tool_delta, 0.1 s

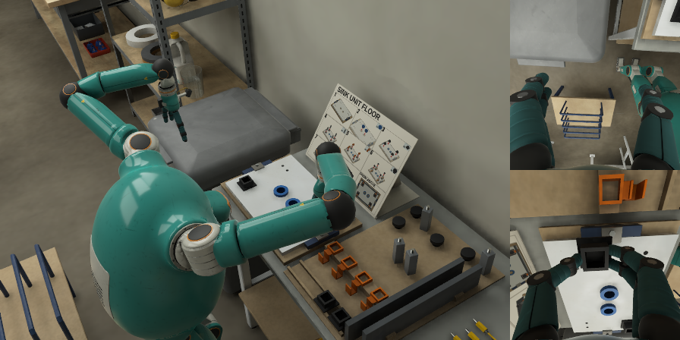R 114 1200 1208, -2 100 -1, -87 -3 -49, 32, tips 0 -25 145, 12 25 146, -12 25 146. L -383 1082 1571, 0 100 0, 49 0 -87, 126, tips 0 75 145, 12 -74 147, -12 -74 147. Base. Camera 2158, -6 64 77, 100 9 0

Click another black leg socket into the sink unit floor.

R466464503501500500485t500519493i500485496m500485496 L500500500500500500500 B500500500
